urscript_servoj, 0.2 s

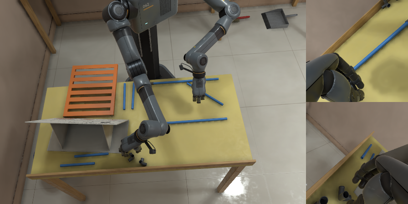R joints 47 12 26 46 -42 -99 95, 606 -491 862, 0 1 -100, -40 -92 -1, 34, tips 17 21 124, 26 72 125, 6 72 125, -13 40 67. L joints 53 37 -76 106 28 -60 57, 539 -46 844, 2 3 -100, -84 54 0, 1, tips 17 -38 123, 24 -55 125, 6 -56 124, -13 -41 62. Torso joints 652. Base. Camera 1050 -575 2051, -45 23 -86, 55 83 -6
servoj([0.8215, 0.2097, 0.4538, 0.8080, -0.7320, -1.7236, 1.6606]) # right
rq_move(164) # right
set_thumb([0.017, 0.021, 0.124]) # right
set_index([0.026, 0.072, 0.125]) # right
set_middle([0.006, 0.072, 0.125]) # right
set_ring([-0.013, 0.040, 0.067]) # right
servoj([0.9264, 0.6521, -1.3252, 1.8572, 0.4883, -1.0434, 0.9901]) # left
rq_move(252) # left
set_thumb([0.017, -0.038, 0.123]) # left
set_index([0.024, -0.055, 0.125]) # left
set_middle([0.006, -0.056, 0.124]) # left
set_ring([-0.013, -0.041, 0.062]) # left
set_torso([0.652])
set_base([0.000, 0.000, 0.0000])

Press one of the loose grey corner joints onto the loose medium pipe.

rq_move(163) # right
set_thumb([0.016, 0.021, 0.124]) # right
servoj([0.9228, 0.7354, -1.3291, 1.9160, 0.5607, -0.9498, 0.8666]) # left
rq_move(179) # left
set_thumb([0.017, -0.024, 0.124]) # left
set_index([0.026, -0.071, 0.126]) # left
set_middle([0.006, -0.069, 0.124]) # left
set_ring([-0.013, -0.040, 0.066]) # left
set_base([0.000, 0.000, 0.0001])
